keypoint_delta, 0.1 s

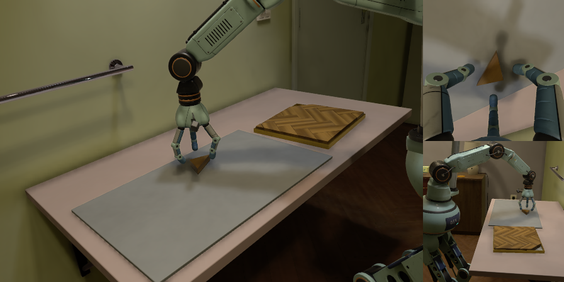R -81 426 898, 1 100 0, -93 1 37, 77, tips 0 -47 146, 41 24 146, -40 23 146. Base. Camera 478, -4 40 92, 100 9 0

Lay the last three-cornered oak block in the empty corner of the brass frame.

R500516500478500509522500491t500512500i490494500m510494500
